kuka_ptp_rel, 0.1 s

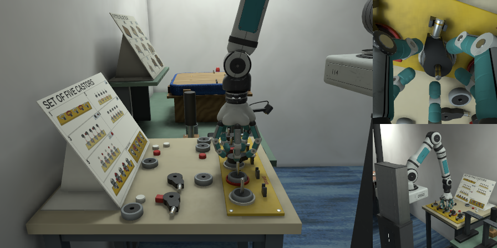R joints 14 35 130 0 15 -55, 425 -89 52, 0 0 -100, 75 67 0, 59, tips 0 -38 146, 35 -12 146, 22 30 146, -22 30 147, -35 -12 147. Torso joints 752. Base. Camera 662 682 399, -12 -94 -31, -99 13 -4

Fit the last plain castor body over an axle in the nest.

PTP_REL {A1 -0.48, A2 -1.20, A3 -0.56, A4 0.01, A5 1.78, A6 5.37}
GRIP(66.4)
